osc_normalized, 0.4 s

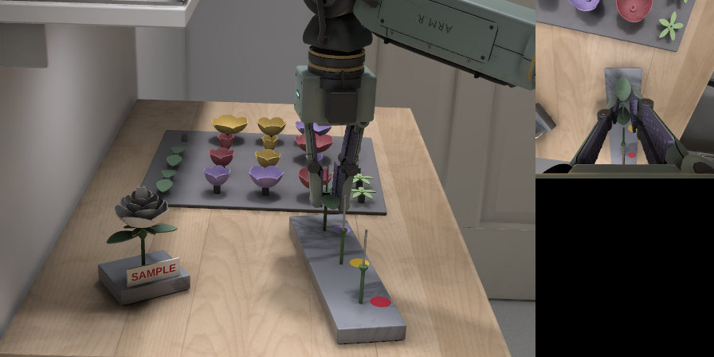R 633 152 921, 0 0 -100, -99 -16 0, 16. Base. Camera 702 1134 1327, 0 -93 -37, -100 -1 3

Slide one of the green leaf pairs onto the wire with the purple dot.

[0.000, 0.000, 0.000, 0.000, 0.000, 0.000, 0.41, 0.000, 0.000, 0.000]
